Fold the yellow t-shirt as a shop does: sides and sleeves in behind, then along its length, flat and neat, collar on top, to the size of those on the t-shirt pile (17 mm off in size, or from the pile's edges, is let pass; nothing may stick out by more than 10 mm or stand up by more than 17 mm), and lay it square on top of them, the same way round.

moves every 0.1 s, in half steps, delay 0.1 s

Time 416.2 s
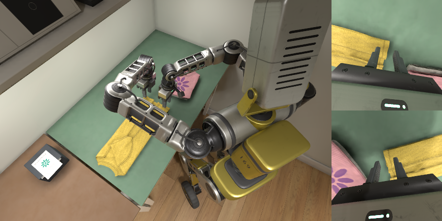C560 R499697375492599488448486416036e572631400 L472697392492599489552514584035e459619332

R500508500 L500508500
R500516500 L500516500
R500522500 L500522500
R500524500 L500524500
R500526500 L501526498
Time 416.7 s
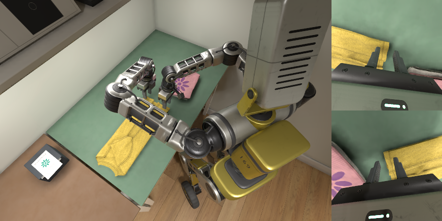C560 R499701375492599488448486416036e572634400 L472701392492599489552514585035e459621333

R500526500 L501526498
R500522500 L500522500
R500516500500500500495 L498518499498500499496
R499510497499500502500 L497510497497500501500
R497504497497500503491 L497504497497500503494
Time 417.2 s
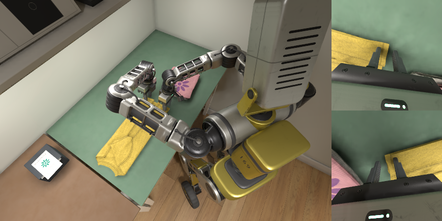C560 R499706375492599488448485416031e572636399 L472706391492599488552515584032e459623334

R496502494495500502500 L496502494494500504500
R496502494494500504495 L496502494494500504495
R495502491491500505500 L494502493493500506500
R496502494490500507494 L496502494491500505494
R494502493489500506500 L496502494489500506500
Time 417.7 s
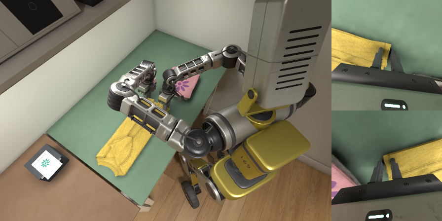C560 R498706373488598482449478417015e573638401 L471706390488598482551521583015e461623336

R496502494488500508494 L496502494486500507494
R496502494482500511500 L496502494482500510500
R496502494481500513497 L496502494482500511497
R494504493488500508500 L496504494487500509500
R496504494495500502500 L494504493
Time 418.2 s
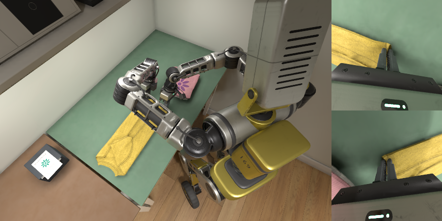C560 R498706372481593470451464420005e577642403 L470706389481593470549536580005e464623342

R496504494497500501503
hold
R499506497500500500497
hold
hold
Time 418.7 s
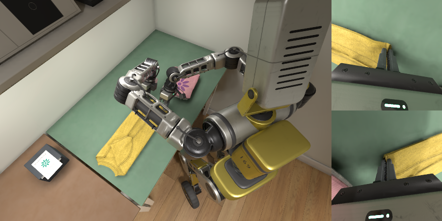C560 R497706372480593469451463421004e578643404 L470706389480593469549537579005e465623342

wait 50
R501492498 L499492497
R501478498 L499478497
R501468503 L499466502
R504462506 L502462505
R505462509 L506462507
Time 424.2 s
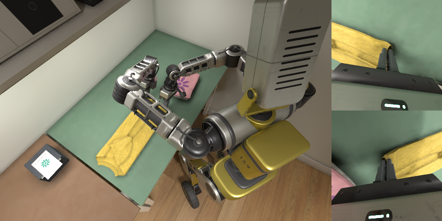C560 R497701372480593469451463421004e578641404 L470700389480593469548537579004e465621341

R505464509501500498500 L507464510
R506468511 L508468512501500498500
R506472511503500499500 L508474512
R505484509 L503484508
L501494503502500501500
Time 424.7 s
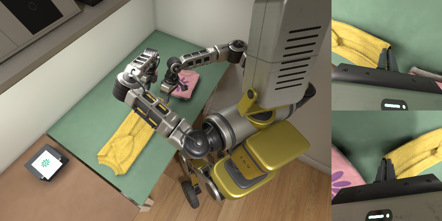C560 R499692374481593470451464420004e580635406 L472692391481593469549536579004e466617342

hold
hold
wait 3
R504492506 L504492506
R508482512 L508482512
R510476516 L511476518501500498500
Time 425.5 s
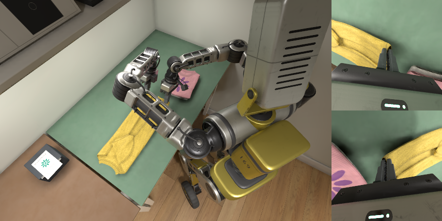C560 R499691375481593470451464420004e581634406 L472691392481593470549536580004e467616342

R511476518501498498500 L511478518
R512476521 L511478520
R514476522503500499500 L514476522503500499500
R516478523 L515476525
R515478525503500499500 L515476525503500499500
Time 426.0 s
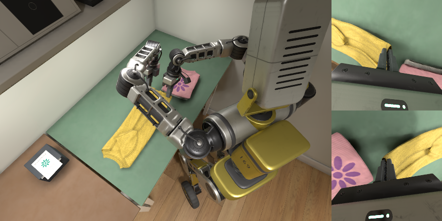C560 R502685380482594471451466420004e584632408 L475685397482594471549534580004e469615345

R516478527503500497500 L516478527503500499500
R515478529503500497500 L516480527503500497500
R517480530503500497500 L517480530503500497500
R519482531503500497500 L519482531505500498500
R520484533506500496500 L521484531505500498500
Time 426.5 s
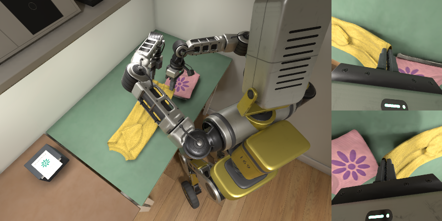C560 R507679388484595474450469419004e589627411 L480678405484595474550531581004e475614350

R520484533506500496500 L520484533506500496500
R520486533506500496500 L520486533506500496500
R520486533506500496500 L520488533506500496500
R518488532506500496500 L520490533506502496500
R518490532506500496500 L518490532506500496500
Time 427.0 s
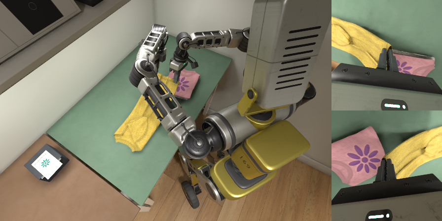C560 R513674397487597479450475417004e592624412 L485674414487597479551525583004e482614355

R519492531504500495500 L517490530505500498500
R518492528503500497500 L517492530505500498500
R516494527505500498500 L516494527505500498500
R516494527505500498500 L514494526505500498500
R515496525503500497500e508488502 L515496525505500498500
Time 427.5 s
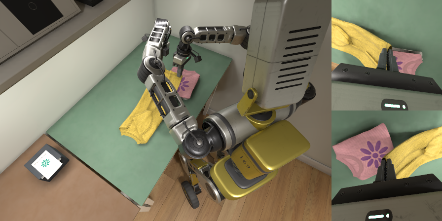C560 R518672405489598483449480416004e596622413 L490672422489598483551520584004e488616359

R512496521503500497500 L514496522503500497500
R508498512 L508498512
L503500503
hold
R500500500
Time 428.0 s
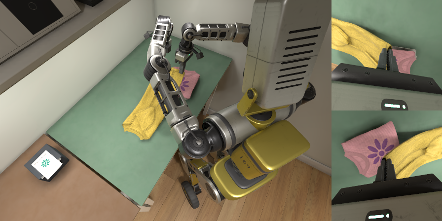C560 R520672409491598485449483416004e597621413 L492672425491599485551517584004e492617361

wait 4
R493496490 L493496490
R487492481503500499500 L487490481
R484488473 L483488475503500499500e464474473
R483488470 L485488471
R482488468501500498500 L482488468503500499500
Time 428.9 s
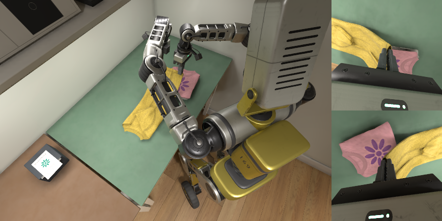C560 R518670405491599486449484416004e595620412 L490670422491599486551517584004e487614358

R480488467503500499500 L480488467502500496500
R478486466503500499500 L478486466502500496500
R479486464503500499500 L479486464503500499500
R478486461503500497500 L479486464503500499500
R478486461503500497500 L478486461503500497500
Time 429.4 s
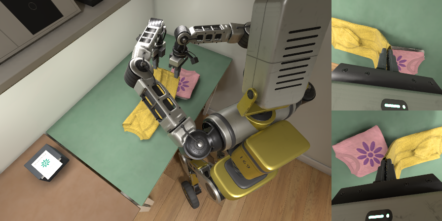C560 R512667395493599489448486415004e587616407 L484666412492599489552513584004e474608346

R478488461503500497500 L478488461503500497500
R478488461503500499500 L478488461503500497500
R477490463503500499500 L477488463503500497500
R477490463505500498500 L477490463503500497500
R479492464505500498500 L477494463503500497500
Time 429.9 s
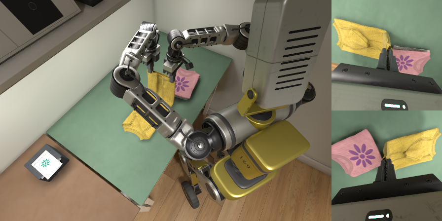C560 R506663385495600492448490415004e578614401 L478663402495600493552509585004e465606334

R481494465505500498500 L479494464503500497500
R482496468503500497500 L480496467503500497500
R481496469503500497500 L481496469503500497500
R483498470503500497500 L485498471
R486498474503498497500 L487498474503498499500
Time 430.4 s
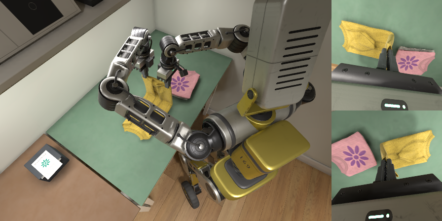C560 R500662376497600496448495415004e571612394 L473662392498600496552504585004e459606323

R491500485503498499500 L491500485
hold
hold
L500500500
hold
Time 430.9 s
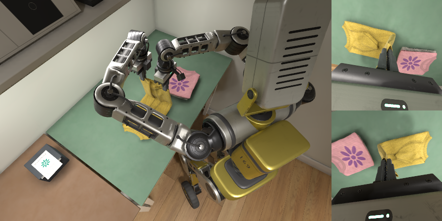C560 R499662373498600497449497414004e570612393 L471662390498600497552504586004e457607321

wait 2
R501500503 L501500503500502500500 B500500501
R501500503500502500500 B500500502
R504500502 L503500503 B500500504
R504500502 L503500503 B500500506
R503500503 L504500506 B500500507
R504500506500502500500 L507500508500502500500 B500500509
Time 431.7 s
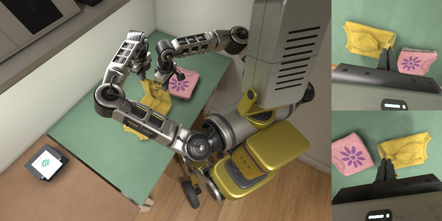C560 R498662372498600497449497414004e569612393 L470662389498600497551504586004e458607320

R507500510500504500500 L508500510500504500500 B500500510
R508500510500504500500 L509500513500504500500 B500500512
R508500510500504500500 L510500516501504498500 B500500513
R509500513500504500500 L512500517501504498500 B500500515
R511500514500506500500 L516500518500506500500 B500500516
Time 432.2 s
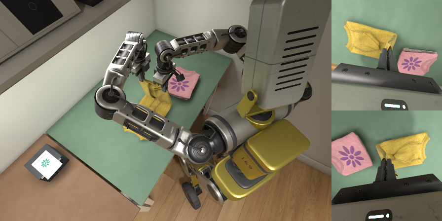C560 R497662372498600497450496413004e567612395 L470662388499600497550503587004e459606318

R513500515501506498500 L517498521500506500500 B500500517
R514500517501506498500 L518500524500506500500 B500500518
R515500520500506500500 L517500525500506500500 B500500519
R515500520500506500500 L519500526500506500500 B500500520
R517500521500508500500 L521500527502508501500e516490527 B500500521
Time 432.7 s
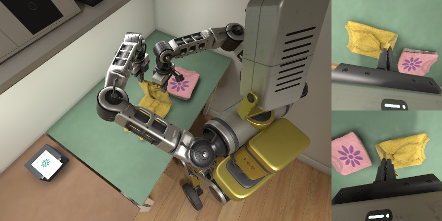C560 R497662371498600497451497413004e565611398 L469662387498600497549503587004e461606317

R517500521500508500500 L522500530502508501500e517492530 B500500522
R518498524500508500500e521488516 L523498532500508500500 B500500523
R520500524500508500500e522490519 L524500533500508500500 B500500523
R520500524500510500500 L524500533500510500500 B500500524
R521500525500510500500 L526500534500510500500 B500500524
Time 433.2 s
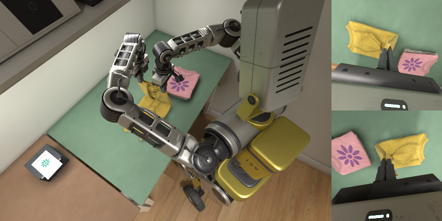C560 R496662370498600497451496413004e563610403 L468662386498600497549503587004e465605315

R521500527500508500500 L525500536500508500500 B500500524
R521500527500510500500 L525500536500510500500 B500500524
R521500527501510498500 L525500536500510500500 B500500525
R521500527501510498500 L525500536502510501500 B500500525
R521498527500510500500 L527500537502510501500 B500500525
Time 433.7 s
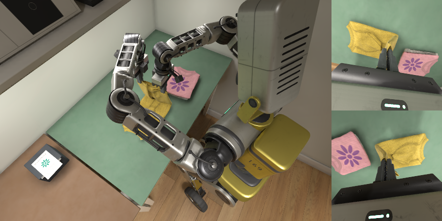C560 R496662370498600497452497413004e560609407 L468662385498600497549503587004e469606315

R521498525500510500500 L527500537500510500500 B500500524
R521500527500508500500 L527500537500510500500 B500500524
R522500528500508500500 L527500537500508500500 B500500523
R521500527500510500500 L525500536500508500500 B500500523
R521500527500510500500 L525500536500510500500 B500500522
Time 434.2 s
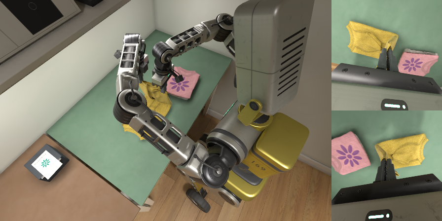C560 R496662370498600497452497413004e558609411 L468662386498600497548503588004e475608315

R520500524500510500500 L524500533500510500500 B500500522
R520500524500508500500 L524500533500508500500 B500500521
R518500524501508498500 L524500533500508500500 B500500520
R518500524501508498500 L523500532500508500500 B500500518
R518500524500508500500 L522500530502508501500 B500500517
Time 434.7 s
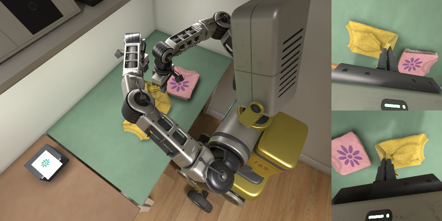C560 R496662371498600497451497413004e555609415 L469662386498600497549504587004e480609317

R517500521500508500500 L521500527502508501500 B500500517
R516500518500508500500 L519500526500508500500 B500500516
R514500517500506500500e519494511 L517500525500506500500 B500500514
R514500517500506500500 L518500524500506500500 B500500512
R513500515500506500500 L517500521500506500500 B500500511
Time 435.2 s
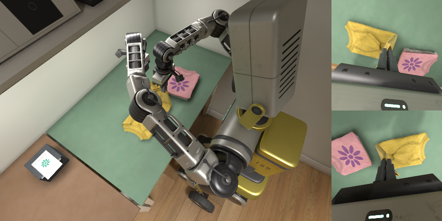C560 R497662371498600497450496413004e555609418 L469662387498600497550503587004e485611318

R511500514 L513500519500504500500 B500500509
R509500513500504500500 L512500517500504500500 B500500508
R508500510500504500500 L511500514500504500500 B500500507
R507500510500504500500 L509500513500504500500 B500500505
R506500507 L507500510 B500500503
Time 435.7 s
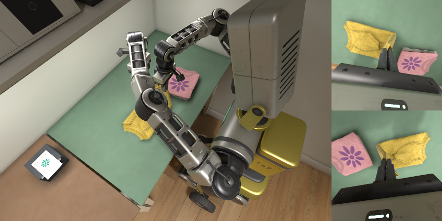C560 R498662372498600497450496414004e555609419 L470662388498600497551503586004e488612320

R506500507501502498500 L507500510500502500500
R505498504 L504500506
R503500503500502500500 L503500503500502500500
R503500503 L503500503
hold
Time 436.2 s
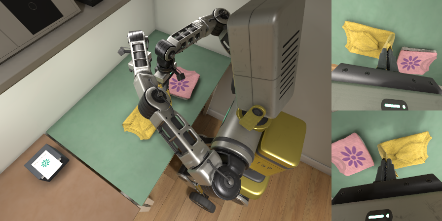C560 R499662373498600497448497415004e556609420 L471662390498600497552503585004e491613322

R500500500
hold
hold
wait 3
R494500489 L494500489
R486500478503500499500 L486502478503500499500
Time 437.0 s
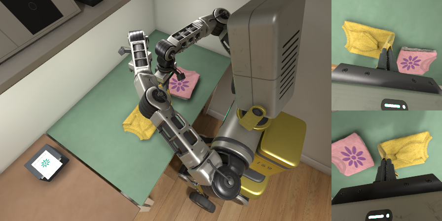C560 R499662373498600497448497415004e555609420 L471662390498600497552503585004e490613321

R483502470503500497500 L482502472503500497500
R481504469503500497500 L481502469503500497500
R481504469503500497500 L482504468503500497500
R479506469504500500500 L480506467503498497500
R480508467504498500500 L481508465503498497500
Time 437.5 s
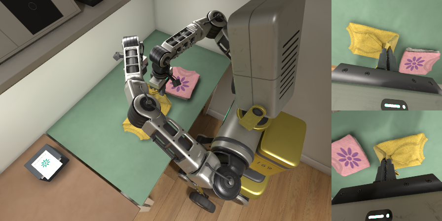C560 R494663365500600500448500414004e547608412 L466663382500600500552500586004e481611310

R481508465503498497500 L479508464503500497500
R479512464503500497500 L477512463503500497500
R479518464503500497500 L477516463503500497500
R479522464505500498500 L479522464503500497500
R479524464 L479524464503500497500
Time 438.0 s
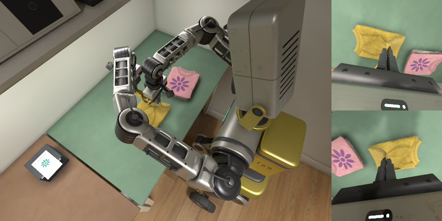C560 R488666356503600504449505414004e538610403 L461666372502600504551496586004e473612298

R478526466503500499500 L478528466505500498500
R479528469503498497500 L480528467
R482530468505498498500 L482530468503498497500
R483532470505500498500 L481532469503498497500
R484534473 L482534472503500497500
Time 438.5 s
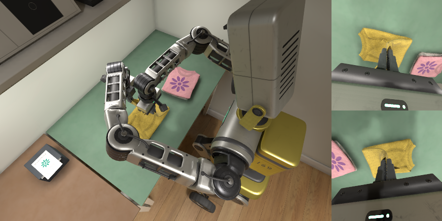C560 R483674347504600508450509414004e531614392 L455674363505600508550491586004e468616288

R485536475503500499500 L485536475505500498500
R487536476505498498500 L488536477
R488536479e485514467 L489536480503500497500
R490536482503500499500 L489536482
R492534488503500499500 L490536484503500499500
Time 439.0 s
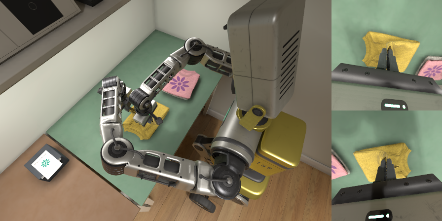C560 R479682341506599511450513414004e527618385 L452682357506599511550487586004e466620282

R492534488503500499500 L492534488
R494534489503500499500 L494534489503500499500
R495532491 L495532491
R496528494 L494528493503498499500
R497516497501500498500 L497516497
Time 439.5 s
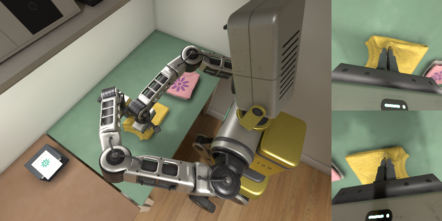C560 R477692338507599513450515415004e524624379 L449692354507599513550485585004e464626278

R499506497
hold
hold
L500500500
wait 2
R497498501
hold
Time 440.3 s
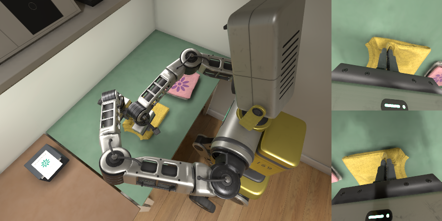C560 R477694337508599514450516415004e524625379 L449694353507599514549484586004e464626277

hold
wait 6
R499506497 L499506497
R496512494499500502500 L496512494498500499500
R495518491 L493518490497500501500
R495520491497498501500 L493520490497500501500
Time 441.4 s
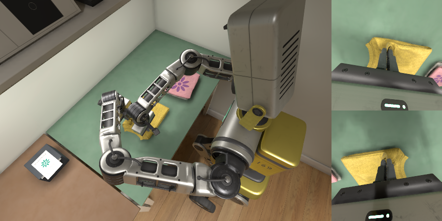C560 R476695336507599513450515415004e523626377 L449695352508599513549485586004e464627277

R495520491497498503500 L495520491497500503500
R495520491497500503500 L495520491497500503500
R496520494497500503500 L496520494497500503500
R497518497495500502500 L496516494497500503500
R499510497 L499510497497500501500
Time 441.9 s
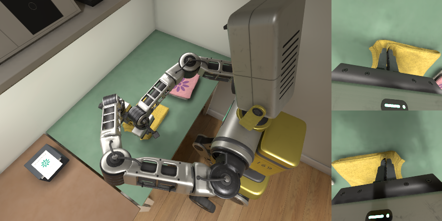C560 R475701334505599510451512414004e523629377 L447701350505599510550488586004e464629277

hold
hold
hold
R499500497499500502510 L498500499497500501504
R497500497497500501500 L495500496497500503509
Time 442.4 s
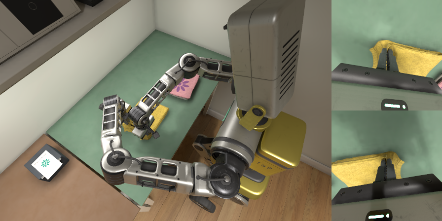C560 R475702334505600509450510414011e523629378 L447702350505599509550490586006e464629278

R495498496497500503500 L496498494497500503500
R496500494495500502506 L496498494497500503507
R496500494 L498500495495500502500
R495500496497500503507 L498500495495500502506e502490505
R498498495497500503500 L496500494497500503500
